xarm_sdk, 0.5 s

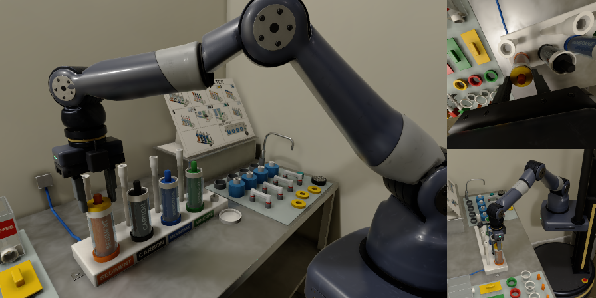R 424 492 165, 0 0 -100, 29 -96 0, 45. Base. Camera -82 498 418, 82 -49 -31, -51 -86 1
arm.set_servo_cartesian([424.3, 492.0, 165.3, -180.0, 0.1, 17.1])
arm.set_gripper_position(347)
base.move(0.0, 0.0, 0.0)

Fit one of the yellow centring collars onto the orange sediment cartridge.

arm.set_servo_cartesian([424.7, 491.5, 164.4, -180.0, 0.0, 17.1])
arm.set_gripper_position(432)
